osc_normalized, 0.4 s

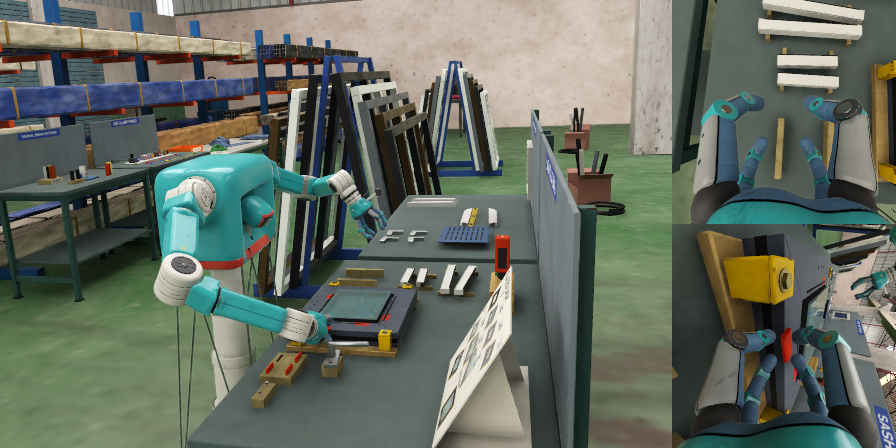R 377 -296 61, 6 90 -42, 73 25 64, 29, tips 0 -22 123, 21 0 123, 0 21 123, -21 0 123. L 441 339 177, 58 -1 -81, 57 -70 42, 60, tips 0 37 123, 37 0 123, 0 -36 123, -37 0 123. Base. Camera 772 -1847 712, -21 95 -22, 98 20 -5

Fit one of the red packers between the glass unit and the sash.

[0.000, 0.034, -0.004, 0.000, 0.000, 0.000, 0.53, 0.000, 0.000, 0.000, 0.000, 0.000, 0.000, 0.000, 0.000, 0.000, 0.000, 0.000, 0.000, 0.000, 0.000, 0.000, 0.000, 0.000, 0.000, 0.05, 0.000, 0.000, 0.000, 0.000, 0.000, 0.000, 0.000, 0.000, 0.000, 0.000, 0.000, 0.000, 0.000, 0.000, 0.000]
